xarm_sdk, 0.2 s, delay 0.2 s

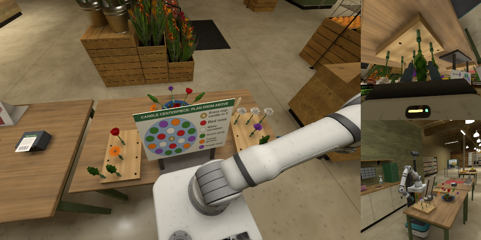R 207 -466 161, 54 46 -70, -65 76 0, 38. Base. Head -14 54. Camera -5 133 830, 57 -14 -81, -24 -97 0
arm.set_servo_cartesian([206.9, -466.4, 160.5, -179.8, 45.3, -139.0])
arm.set_gripper_position(295)
base.move(0.0, 0.0, 0.0)
head.move(-13.7, 53.8)

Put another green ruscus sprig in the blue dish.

arm.set_servo_cartesian([206.9, -466.6, 180.5, -179.8, 45.3, -138.9])
arm.set_gripper_position(264)
